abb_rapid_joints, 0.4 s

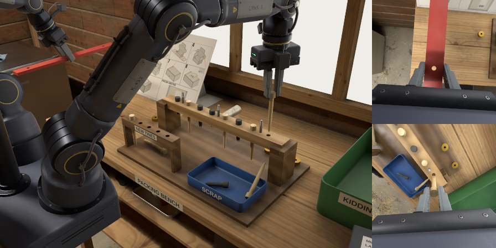R joints 18 29 9 62 -24 85 -69, 524 -401 1105, 0 0 -100, 86 -51 0, 16. L joints 7 -14 -7 121 -19 45 -9, 364 335 1093, 42 0 -91, -1 -100 0, 36. Torso joints 541. Base. Camera -239 -841 1492, 62 62 -48, 69 -72 -4
T_ROB_R: MoveAbsJ [18.0,28.7,8.6,62.5,-23.8,85.3,-69.1], vmax, fine, tool0;
T_ROB_R: g_MoveTo 15.8;
T_ROB_L: MoveAbsJ [6.7,-14.5,-6.9,121.0,-18.7,45.0,-8.8], vmax, fine, tool0;
T_ROB_L: g_MoveTo 35.6;
Set_torso [540.6];
Set_base [0.0,0.0,0.0];

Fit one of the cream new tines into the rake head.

T_ROB_R: MoveAbsJ [21.2,29.8,10.8,67.2,-24.8,79.7,-68.1], vmax, fine, tool0;
T_ROB_R: g_MoveTo 8.3;
T_ROB_L: MoveAbsJ [6.7,-14.5,-6.9,120.9,-18.7,45.1,-8.8], vmax, fine, tool0;
T_ROB_L: g_MoveTo 23.9;
Set_base [-0.1,0.1,0.0];
